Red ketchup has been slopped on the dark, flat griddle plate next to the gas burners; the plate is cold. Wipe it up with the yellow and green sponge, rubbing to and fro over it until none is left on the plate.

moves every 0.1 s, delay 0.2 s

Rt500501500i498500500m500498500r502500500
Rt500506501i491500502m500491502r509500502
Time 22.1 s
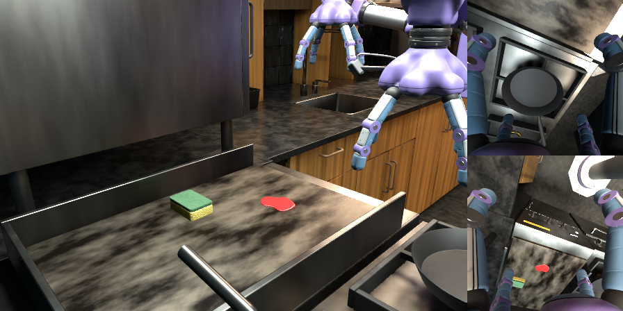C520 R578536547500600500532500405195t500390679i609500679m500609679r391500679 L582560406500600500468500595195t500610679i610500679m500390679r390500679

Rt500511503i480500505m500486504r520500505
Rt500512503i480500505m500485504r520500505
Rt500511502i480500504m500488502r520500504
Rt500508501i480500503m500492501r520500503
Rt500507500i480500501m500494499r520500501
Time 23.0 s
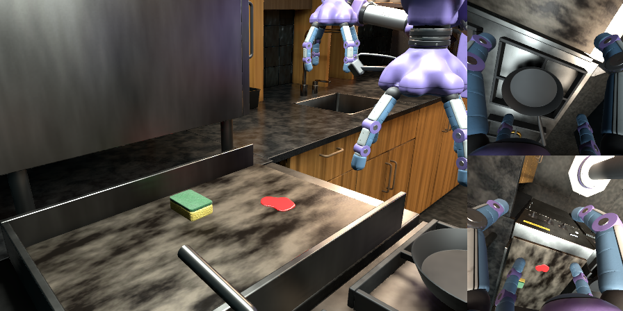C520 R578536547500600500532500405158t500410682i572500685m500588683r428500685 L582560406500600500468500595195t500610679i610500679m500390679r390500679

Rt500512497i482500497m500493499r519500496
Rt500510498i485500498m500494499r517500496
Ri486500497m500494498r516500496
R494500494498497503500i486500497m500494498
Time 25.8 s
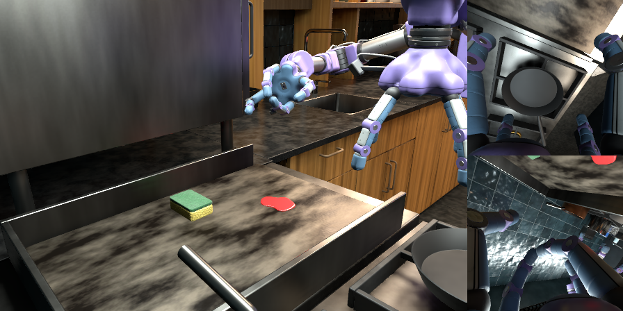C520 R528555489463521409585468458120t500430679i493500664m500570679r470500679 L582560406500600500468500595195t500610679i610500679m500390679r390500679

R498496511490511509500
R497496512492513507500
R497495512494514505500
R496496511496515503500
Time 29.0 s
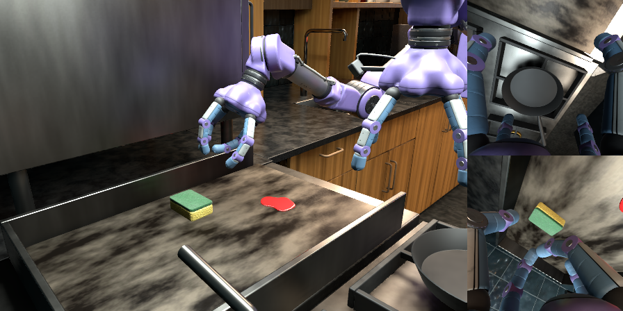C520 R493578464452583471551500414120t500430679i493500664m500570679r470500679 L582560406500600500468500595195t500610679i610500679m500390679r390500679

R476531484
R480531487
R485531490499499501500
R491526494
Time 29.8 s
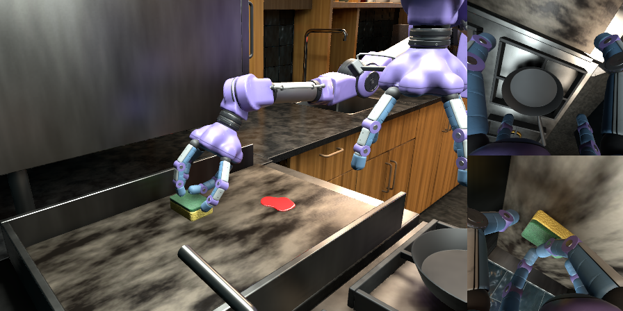C520 R478602454453583471552500415120t500430679i493500664m500570679r470500679 L582560406500600500468500595195t500610679i610500679m500390679r390500679

hold
hold
hold
Rt500517500m500486500
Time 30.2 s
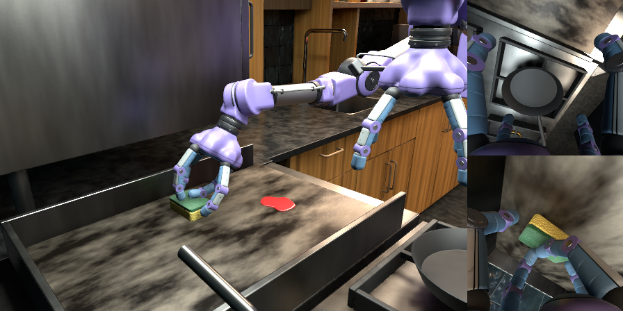C520 R478604454453583471552500415120t500430679i493500664m500570679r470500679 L582560406500600500468500595195t500610679i610500679m500390679r390500679

Rt500522500
Rm500487500
Rm500487500
Rm500489500
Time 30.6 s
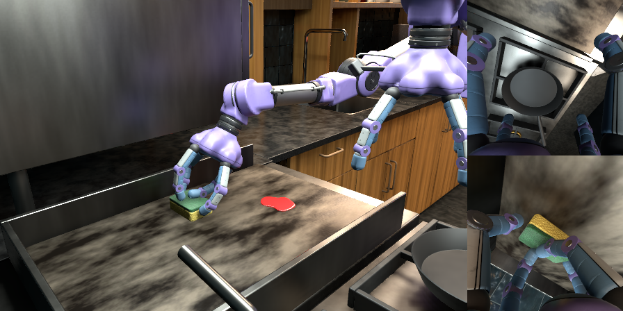C520 R478604454453583471552500415097t500444679i493500664m500561679r470500679 L582560406500600500468500595195t500610679i610500679m500390679r390500679

hold
hold
hold
hold
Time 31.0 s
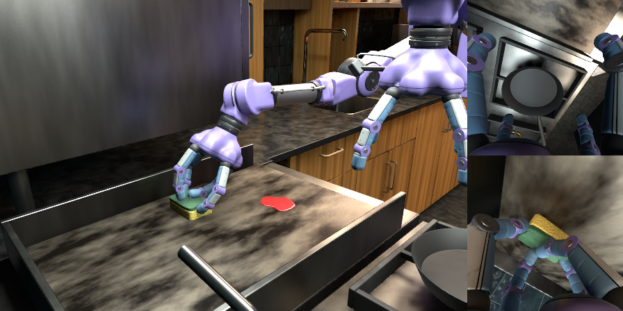C520 R478604454452583471552500415082t500451680i493500664m500552680r470500679 L582560406500600500468500595195t500610679i610500679m500390679r390500679

R507490501
R516478501500499500500
R524476501
R531481501500499500500
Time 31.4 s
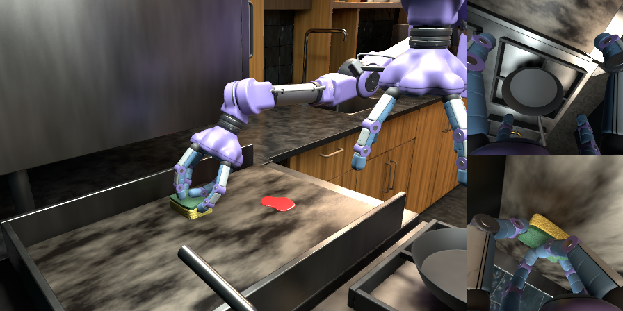C520 R479602454453583471552500415081t500450680i493500664m500551680r470500679 L582560406500600500468500595195t500610679i610500679m500390679r390500679

R537486502500498500500
R543489502500498500500
R550493502500497499500
R554498502500497499500
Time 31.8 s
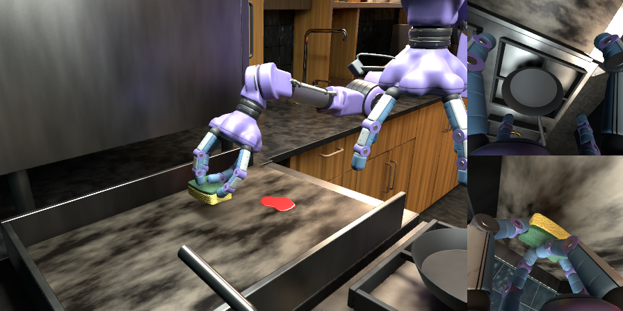C520 R492593455452583470554500416081t500450680i493500664m500551680r470500679 L582560406500600500468500595195t500610679i610500679m500390679r390500679

R554503503500497499500
R551511502500497499500
R547518502
R536524501501498499500
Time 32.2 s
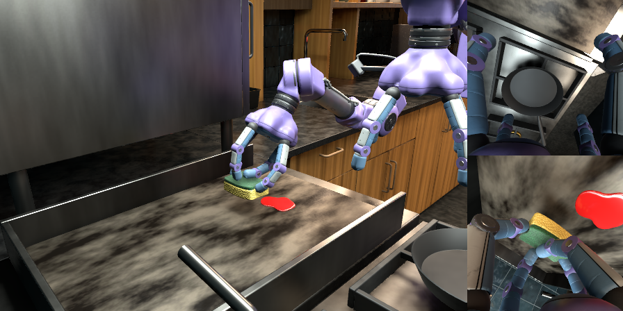C520 R514592455453582468557500418081t500450680i493500664m500551680r470500679 L582560406500600500468500595195t500610679i610500679m500390679r390500679

R523527500501497499500
R512526500
R505522500
R502513500500499500500
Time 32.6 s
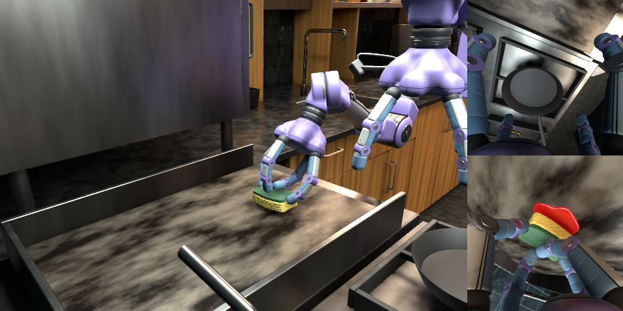C520 R530601456455583467560500420081t500450680i493500664m500551680r470500679 L582560406500600500468500595195t500610679i610500679m500390679r390500679

R501510501500499499500
hold
hold
hold
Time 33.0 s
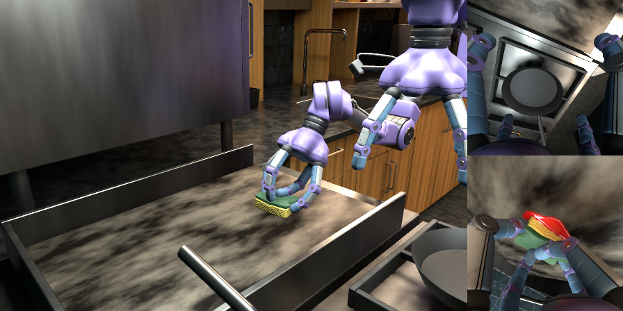C520 R531606456455582466561500421081t500450680i490500661m498551680r469500679 L582560406500600500468500595195t500610679i610500679m500390679r390500679

hold
R499496503
R496487507
R491490515
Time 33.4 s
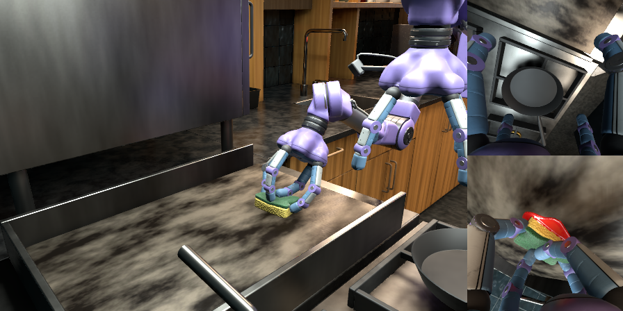C520 R531606456455582466561500421081t500450680i490500661m498551680r469500679 L582560406500600500468500595195t500610679i610500679m500390679r390500679

R489498520
R493511514
R498516505
R504503501
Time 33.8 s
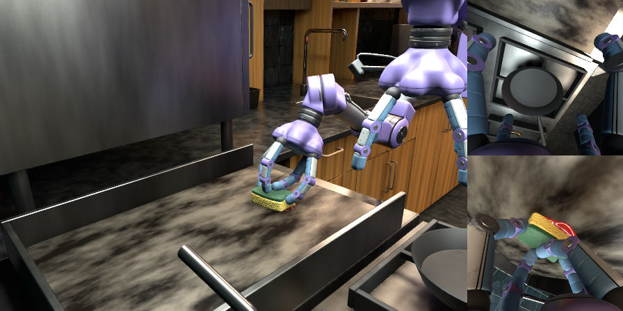C520 R528603462456583466561500421081t500450680i493500664m500551680r470500679 L582560406500600500468500595195t500610679i610500679m500390679r390500679

R509490501
R518491501
R524499501
R517511501
